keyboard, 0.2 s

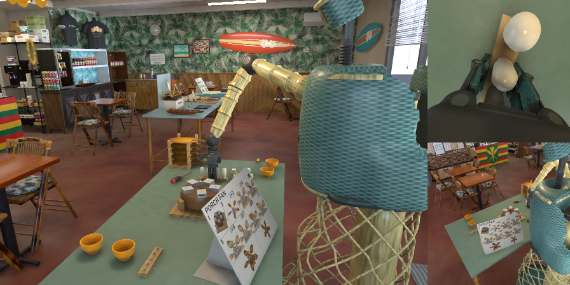R -15 708 1726, 0 100 -1, 19 1 98, 39. Base. Camera 1491, -1 27 96, 100 2 0

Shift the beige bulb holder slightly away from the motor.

> a1 r1 w5 q8 x39
